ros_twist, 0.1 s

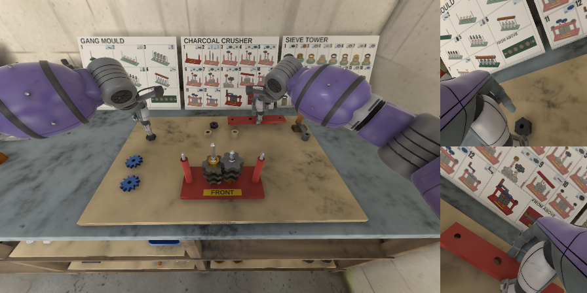R 692 -143 58, 0 0 -100, 100 1 0, 34, tips 15 23 124, 23 72 125, 7 72 125, -10 42 56. L 607 241 77, 0 -2 -100, -92 -39 0, 25, tips 15 -19 124, 15 -75 125, 6 -44 74, -10 -41 66. Base. Head 0 45. Camera 187 0 406, 71 0 -71, 0 -100 0

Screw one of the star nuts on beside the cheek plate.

right_twist: {linear: {x: 0.000, y: 0.000, z: 0.000}, angular: {x: 0.00, y: 0.00, z: 0.00}}
right_gripper: {position: 0.020}
right_thumb: {thumb_x: 0.000, thumb_y: 0.000, thumb_z: 0.000}
right_index: {index_x: 0.000, index_y: 0.000, index_z: 0.000}
right_middle: {middle_x: 0.000, middle_y: 0.000, middle_z: 0.000}
right_ring: {ring_x: 0.000, ring_y: 0.000, ring_z: 0.000}
left_twist: {linear: {x: 0.017, y: 0.018, z: -0.003}, angular: {x: 0.02, y: 0.04, z: 0.05}}
left_gripper: {position: 0.025}
left_thumb: {thumb_x: 0.000, thumb_y: 0.000, thumb_z: 0.000}
left_index: {index_x: 0.000, index_y: 0.000, index_z: 0.000}
left_middle: {middle_x: 0.000, middle_y: 0.000, middle_z: 0.000}
left_ring: {ring_x: 0.000, ring_y: 0.000, ring_z: 0.000}
cmd_vel: {linear: {x: 0.000, y: 0.000}, angular: {z: 0.00}}
head: {pan: 0.00, tilt: 0.00}
